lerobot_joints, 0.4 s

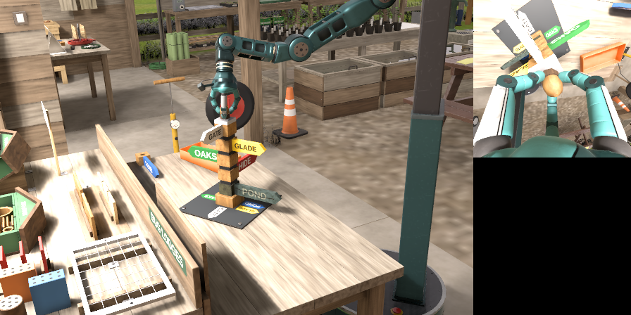R joints -30 54 50 27 -95 103, 573 306 380, 14 -17 -98, 33 -92 21, 28, tips 0 -23 151, 18 10 151, -20 12 151. Torso joints 825. Base. Camera -121 1880 892, 36 -86 -38, -93 -37 -5
{"j1.pos": -30.1, "j2.pos": 54.1, "j3.pos": 50.4, "j4.pos": 27.0, "j5.pos": -95.0, "j6.pos": 103.3, "grip.pos": 19, "thumb_x.pos": 0.0, "thumb_y.pos": -22.7, "thumb_z.pos": 151.4, "index_x.pos": 17.8, "index_y.pos": 10.3, "index_z.pos": 150.7, "middle_x.pos": -20.2, "middle_y.pos": 11.7, "middle_z.pos": 150.8, "t1.pos": 825.4, "forward.pos": 0.0, "left.pos": 0.0, "turn_left.pos": 0.0}

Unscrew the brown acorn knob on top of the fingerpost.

{"j1.pos": -29.1, "j2.pos": 60.4, "j3.pos": 36.6, "j4.pos": 25.6, "j5.pos": -110.8, "j6.pos": 56.1, "grip.pos": 8, "thumb_x.pos": 0.0, "thumb_y.pos": 5.2, "thumb_z.pos": 135.4, "index_x.pos": -12.5, "index_y.pos": -8.5, "index_z.pos": 128.0, "middle_x.pos": 12.7, "middle_y.pos": -7.3, "middle_z.pos": 127.9, "t1.pos": 825.3, "forward.pos": 0.0, "left.pos": 0.0, "turn_left.pos": 0.0}
